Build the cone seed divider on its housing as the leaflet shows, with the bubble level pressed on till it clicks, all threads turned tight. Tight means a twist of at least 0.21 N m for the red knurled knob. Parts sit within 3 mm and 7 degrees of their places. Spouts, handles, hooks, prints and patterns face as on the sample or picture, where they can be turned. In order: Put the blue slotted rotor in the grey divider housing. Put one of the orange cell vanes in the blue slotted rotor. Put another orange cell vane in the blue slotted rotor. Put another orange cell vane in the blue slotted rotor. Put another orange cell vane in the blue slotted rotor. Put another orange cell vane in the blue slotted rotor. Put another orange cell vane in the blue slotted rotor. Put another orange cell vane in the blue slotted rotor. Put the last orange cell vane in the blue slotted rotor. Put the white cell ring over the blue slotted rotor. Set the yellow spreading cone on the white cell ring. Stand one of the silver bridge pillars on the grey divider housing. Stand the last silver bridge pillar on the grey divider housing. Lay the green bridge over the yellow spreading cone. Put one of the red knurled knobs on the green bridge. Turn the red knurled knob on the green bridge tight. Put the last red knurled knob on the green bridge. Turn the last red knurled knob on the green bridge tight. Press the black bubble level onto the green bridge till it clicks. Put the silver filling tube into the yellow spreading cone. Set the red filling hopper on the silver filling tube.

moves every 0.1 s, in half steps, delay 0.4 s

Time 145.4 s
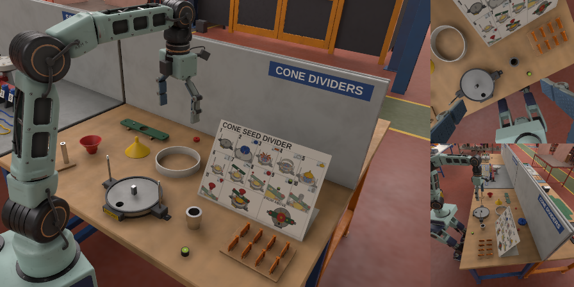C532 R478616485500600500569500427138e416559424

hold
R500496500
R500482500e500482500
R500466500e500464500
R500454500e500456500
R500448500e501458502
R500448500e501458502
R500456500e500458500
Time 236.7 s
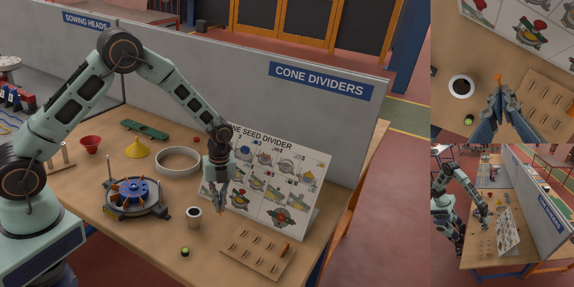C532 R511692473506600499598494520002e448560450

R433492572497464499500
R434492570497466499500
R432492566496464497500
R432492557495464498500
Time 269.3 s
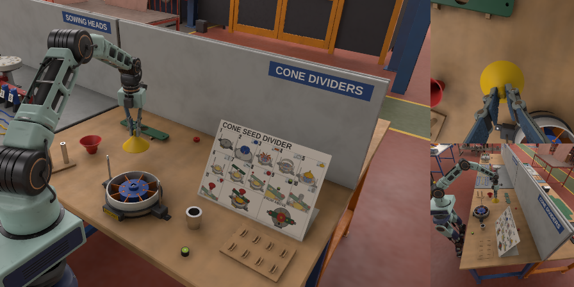C532 R427679563499600502599501485015e406568487

R517482392497508499500
R517484392497508499500
R516482390498510501500
R518484391498510501500
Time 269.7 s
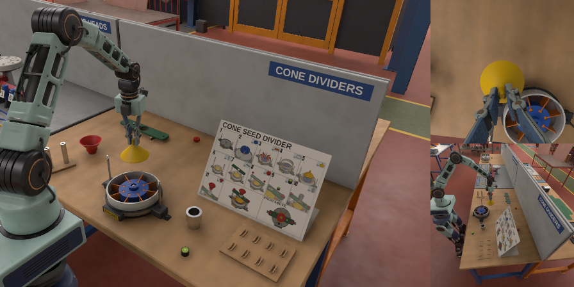C532 R430676542500600502598501478015e406556476

R517500401496510502500
R513518421496508502500
R508528452
R503526479
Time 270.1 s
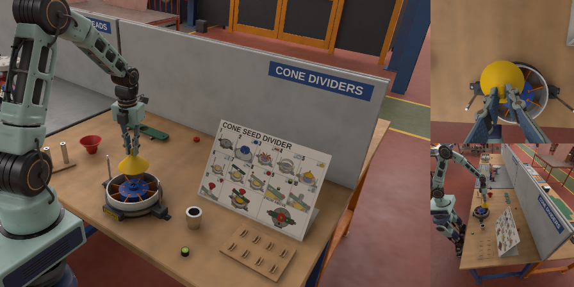C532 R434673518500600502596500472015e405546460

R500518496499500498500
R500510500
hold
hold
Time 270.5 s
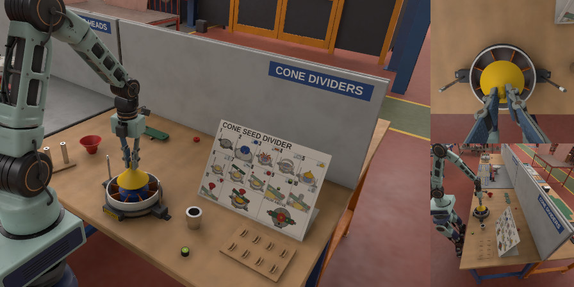C532 R436677504499600500595501467015e406542453

hold
hold
hold
R501498502
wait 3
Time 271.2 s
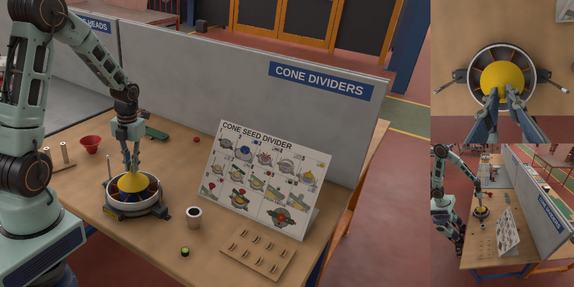C532 R436679504500600500595500467015e406543454

R498506501
R498512501
R498514501
R500512500
R500512500
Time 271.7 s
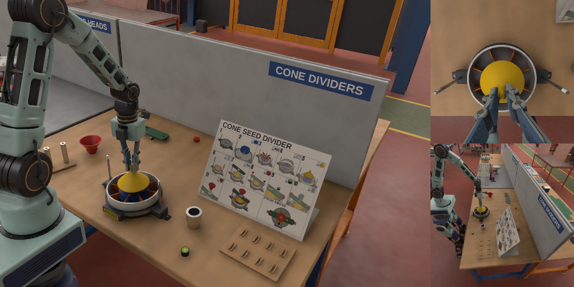C532 R436679504500600500595500467015e406543454

R500514500
R500514500
R500512500
hold
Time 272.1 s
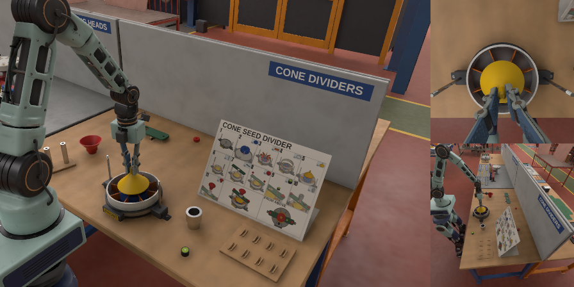C532 R436681504500600500595500467015e407544456

hold
R500502500500500500521
hold
hold
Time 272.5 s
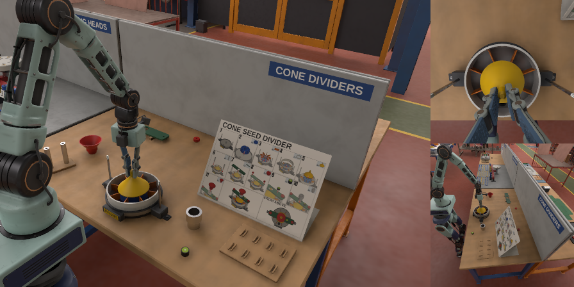C532 R436685504500600500595500467015e408545458

hold
hold
hold
hold
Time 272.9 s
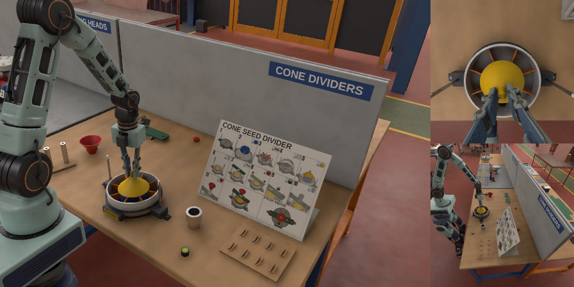C532 R436685504500600500595500467024e408545458

hold
R500486500
R500470500
R496452502
R488442508500498500500
R459450526500492500500
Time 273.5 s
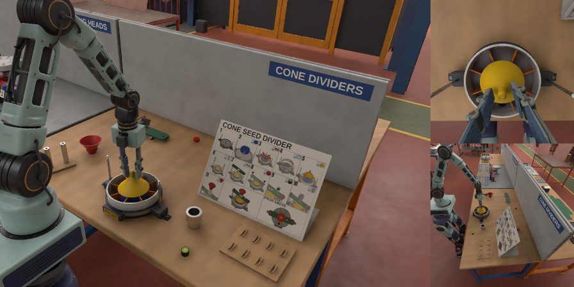C532 R436685504500600500595500467036e408545458

R429466546498486501500
R411484559498484501500
R405498561500484500500
R403504562500482500500
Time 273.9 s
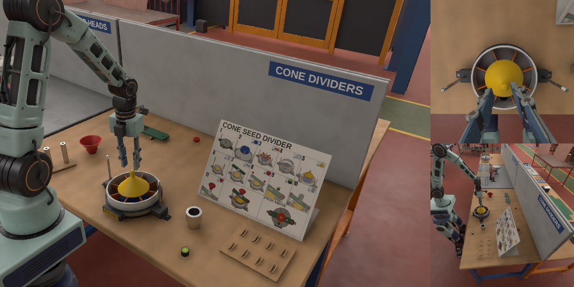C532 R434674505500600501595500469036e405542452

R405504561500482500500e467514538
R405504561501482502500
R405504561501482502500
R407502560501482502500
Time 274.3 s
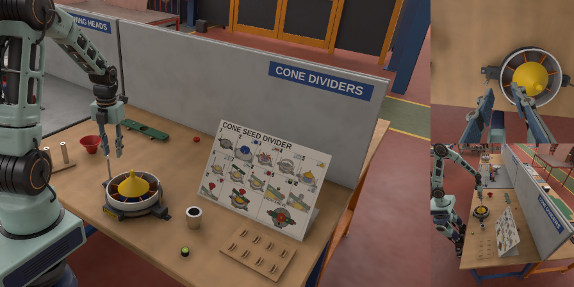C532 R412671519500600500598500482036e398543456

R405502561501482502500
R405504561502482499500
R405504561502482499500
R402504563501482502500
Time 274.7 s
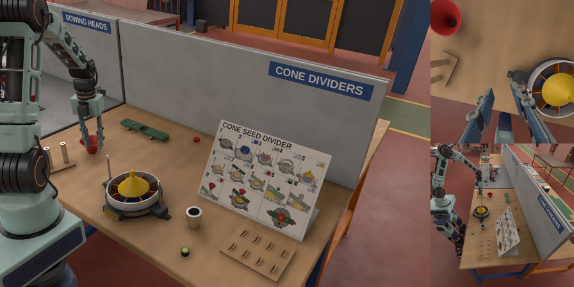C532 R394672531500600499600500494036e393546462

R409508560501484502500
R419520553503484501500
R429532546503486501500
R457536530
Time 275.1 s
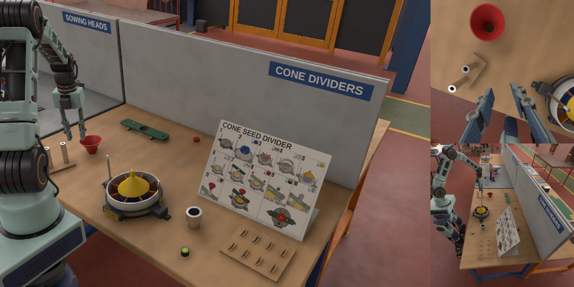C532 R370673546500600499600500509036e384554474

R482530513501496502500
R497516504
R502504499
hold
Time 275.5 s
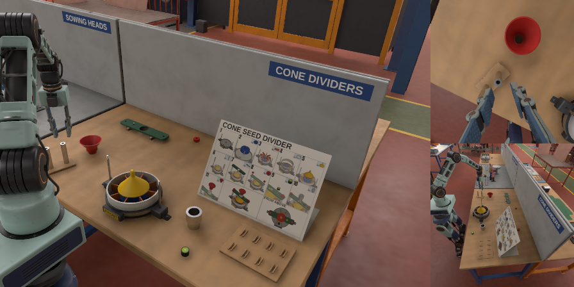C532 R356679555500600499598500518036e377564483

hold
R500508500
R500518500
R499532498502502499500
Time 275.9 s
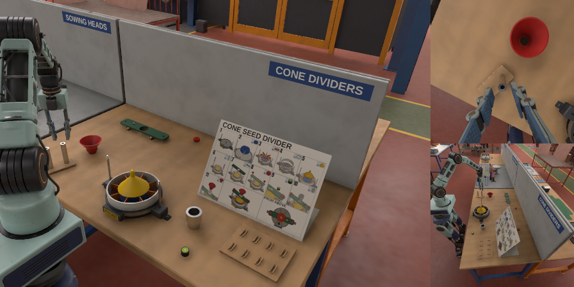C532 R355681556500600500598500519036e377565484

R501542497
R499544498500500500500
R500540500
R500528500
